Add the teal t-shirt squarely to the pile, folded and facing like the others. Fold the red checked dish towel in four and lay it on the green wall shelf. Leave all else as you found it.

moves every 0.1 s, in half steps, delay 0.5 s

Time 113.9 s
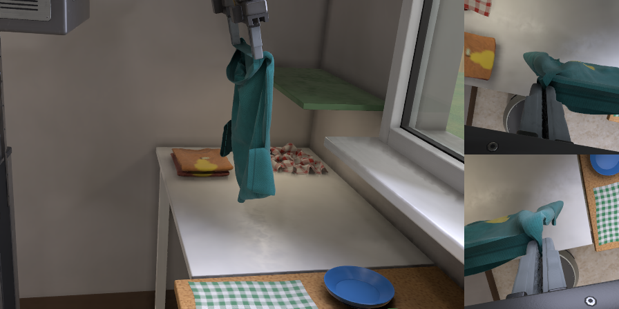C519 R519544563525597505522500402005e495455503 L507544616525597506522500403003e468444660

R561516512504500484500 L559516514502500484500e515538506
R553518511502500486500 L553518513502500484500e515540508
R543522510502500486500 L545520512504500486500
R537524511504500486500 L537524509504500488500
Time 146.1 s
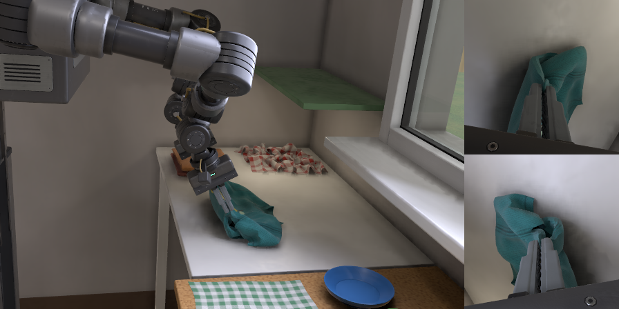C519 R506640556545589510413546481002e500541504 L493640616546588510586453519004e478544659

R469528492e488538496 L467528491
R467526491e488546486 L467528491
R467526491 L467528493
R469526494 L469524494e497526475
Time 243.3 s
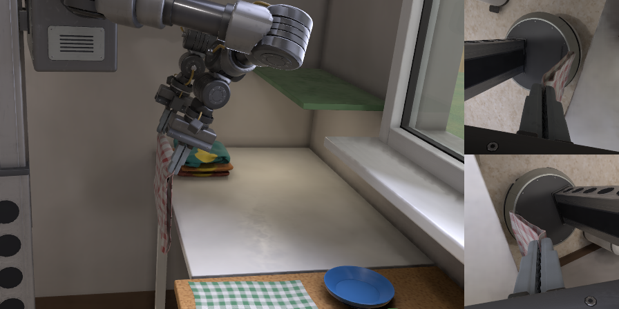C519 R472617554463593492410462480002e525527512 L455617633463593492590538520003e467521690

R541528510503502494500 L543530510501500494500
R545526510503502494500 L545526510501500494500
R547522510501500492500 L549522511501500492500
R549520511501500492500 L551520511501500492500
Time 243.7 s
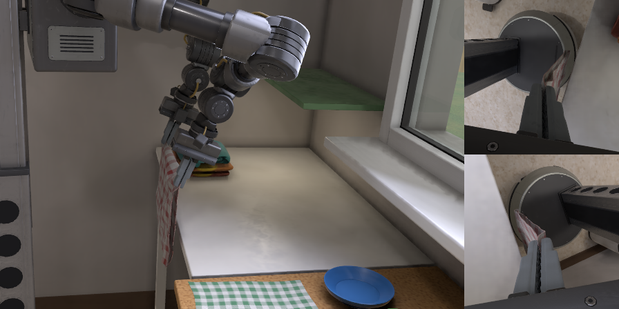C519 R476625555465593492409464480002e524532512 L459625634465593493591536520003e468526688

R551518511501500492500 L551520511503500492500
R551520511503502492500 L553520511503502492500
R551520511503502492500e503498510 L555520511501502490500e509500477
R549520511501502492500 L553520513501500490500
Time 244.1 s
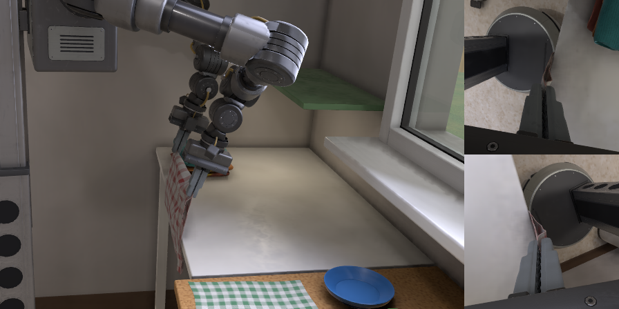C519 R484632557468595493408468480002e523534512 L467632636468595493592533520003e468529685

R547520512501500490500 L551518511501500490500
R547520512501502490500 L549520511501502490500
R545520510501502490500 L551522513503502490500
R543520510503502490500 L551522511503502490500
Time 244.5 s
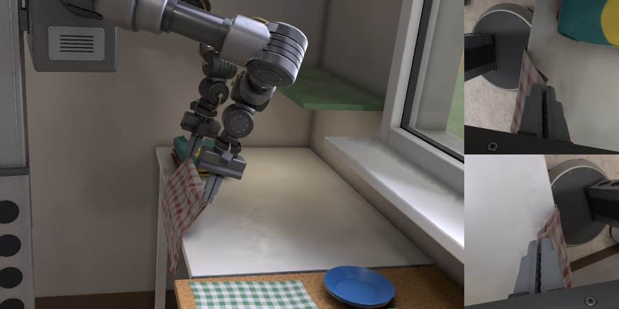C519 R495636559473596494406472480002e523535513 L478636638473596494594528520003e469531682

R541522510503502490500 L549520509501502490500
R541522508501504490500 L549520511501504490500
R541520510501504490500 L549520513501504490500
R541520510501502490500 L549520511501502490500
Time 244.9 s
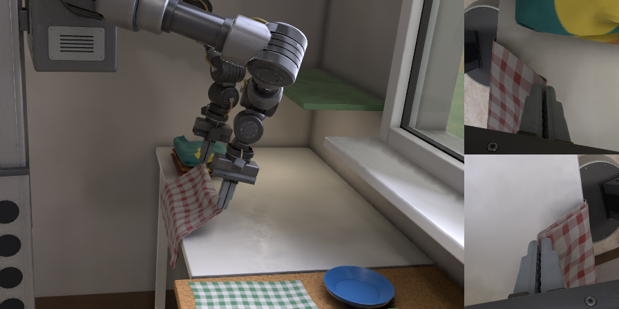C519 R504640561478598495404478481002e524535516 L488640640479598495596522519003e471532678

R539520509501502490500 L545520508501502490500e499526478
R539520507501504490500 L545520510503502490500e498528473
R537520509501504490500 L545520510503502490500e498530469
R535518509501502492500 L545520508501504492500e495532465
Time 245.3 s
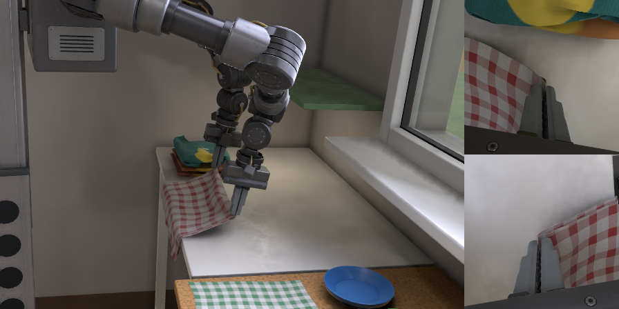C519 R514645563485599497403485483002e523538518 L500645643485599497597515517003e472536671

R535518507501502492500 L543522510501502492500e495536461
R535518509503502492500 L541520510501502492500e494538455
R531520508501502494500 L537520509501502494500e494536443
R529518506501502494500 L535520509501502494500
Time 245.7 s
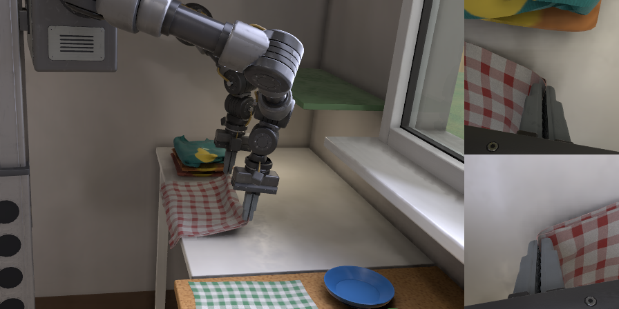C519 R521648565490600498402490484002e523539520 L508648645490600498598510516003e472540668

R529518506501504494500 L535518509503502492500e488538426
R527516506501504494500 L533516507503502492500e487530448
R516510504501502496500 L522508503501502496500e493514475
L510504501
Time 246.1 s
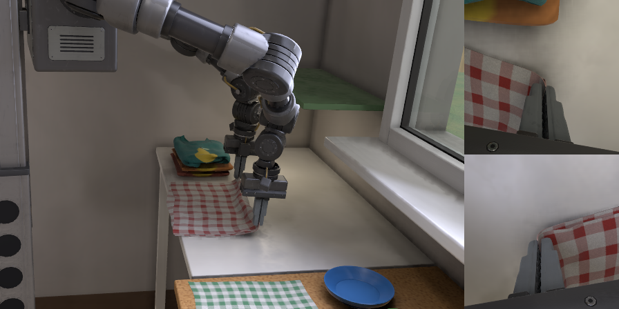C519 R529653567496600500401496485002e522542523 L517653647496600499599504514003e470548656

R502500500500500498500
hold
L500500500
R500498500500500500512 L500498500500500500511
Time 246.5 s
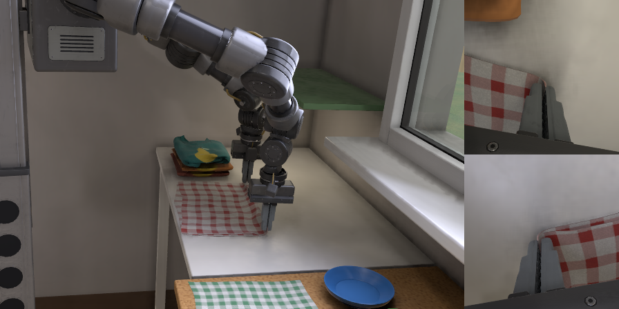C519 R534656568499600500401499487002e521544525 L523656648499600500599501513003e469553646

R502494500 L502496502e499502496
R502492502500500500530 L504494503500500498529e499502494
R504492501 L504492501e502498498
R504482501500500500513 L502484500500498500519e510480515
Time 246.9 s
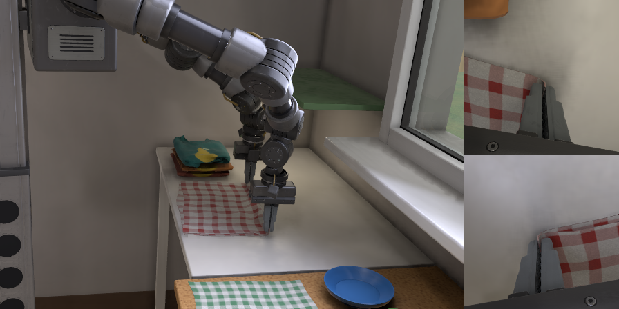C519 R535656568500600500401500487002e521544526 L524656648500600500599500513003e468554645

R504462501500498500500 L496466499e520456543
R504450503500494500516 L488452498500496502516
R501448504500492500500 L485444494500494500500
R503452505500490500500 L475450493500490500500
